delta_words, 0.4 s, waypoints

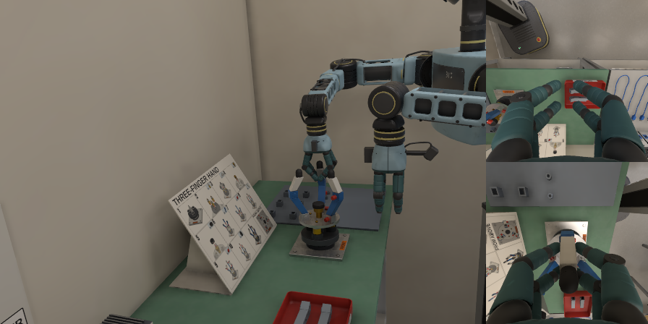R 193 459 1277, 2 100 -3, 93 -2 -36, 17, tips 19 -15 131, 19 18 131, -19 6 128, -19 -8 128. L 273 384 855, 0 100 0, -36 0 -93, 16, tips 19 16 131, 19 -16 131, -19 -17 131, -19 17 131. Base. Camera 674, -3 29 96, 100 10 0

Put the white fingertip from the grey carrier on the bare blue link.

R down 2 near 1 tipaway 0 open 15t500491500i500506500m500514503r500487503 L right 0 tipaway 0t500500500i500500500m500501500r500501500 B500500500
